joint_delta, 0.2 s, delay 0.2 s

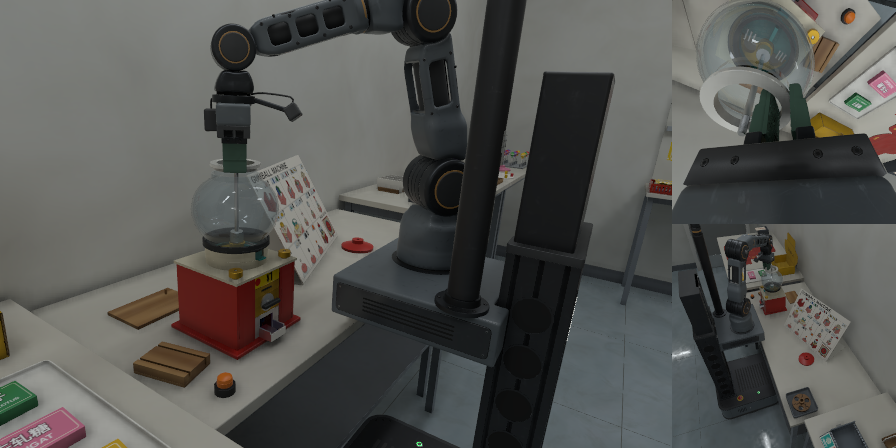R joints -49 7 103 0 70 5, 327 301 336, 0 -1 -100, -68 73 0, 15. Torso joints 475. Base. Camera -221 855 464, 50 -82 -29, -85 -53 5

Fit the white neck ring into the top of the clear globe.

R501504508500489499485 B500500500
